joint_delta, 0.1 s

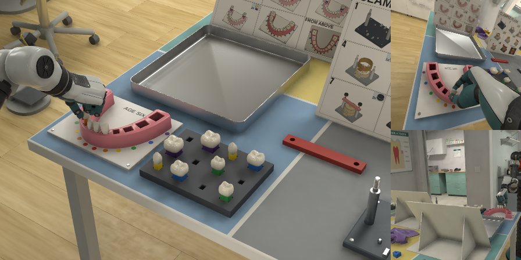R joints 12 5 105 -9 -79 46, 509 -285 75, 18 21 -96, 75 -66 0, 2, tips 16 35 124, 16 58 125, 7 45 63, -11 43 55, -22 42 51. Torso joints 412. Base. Camera -440 -964 884, 73 32 -60, 39 -92 -2

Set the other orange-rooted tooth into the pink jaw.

R495498495498510502498t501511497i502490497m500500500r500500500l501500500 B500500500
